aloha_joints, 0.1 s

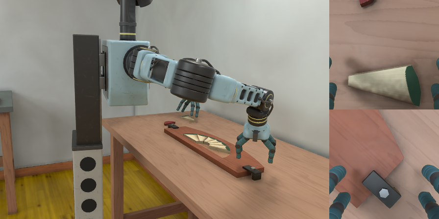R joints 77 84 -92 114 91 -59 64, 440 -321 77, 20 26 -94, 81 -59 1, 87, tips 19 -52 131, 19 51 131, -19 52 131, -19 -51 131. L joints 78 57 -92 65 -83 94 113, 462 419 49, -33 -9 -94, -26 96 0, 112, tips 19 68 130, 19 -68 130, -19 -68 130, -19 68 130. Torso joints 722. Base. Camera -138 -1192 453, 27 94 -22, 96 -27 3
[1.357, 1.002, -1.612, 1.139, -1.449, 1.641, 1.968, 1.00, 0.019, 0.068, 0.130, 0.019, -0.068, 0.130, -0.019, -0.068, 0.130, -0.019, 0.068, 0.130, 1.340, 1.467, -1.597, 1.988, 1.587, -1.037, 1.109, 0.78, 0.019, -0.052, 0.131, 0.019, 0.051, 0.131, -0.019, 0.052, 0.131, -0.019, -0.051, 0.131, 0.722, 0.000, 0.000, 0.000]

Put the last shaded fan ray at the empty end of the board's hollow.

[1.322, 0.982, -1.618, 1.109, -1.452, 1.603, 1.954, 1.00, 0.019, 0.068, 0.130, 0.019, -0.068, 0.130, -0.019, -0.068, 0.130, -0.019, 0.068, 0.130, 1.340, 1.466, -1.597, 1.988, 1.587, -1.037, 1.109, 0.78, 0.019, -0.052, 0.131, 0.019, 0.052, 0.131, -0.019, 0.051, 0.131, -0.019, -0.052, 0.131, 0.722, 0.000, 0.000, 0.000]
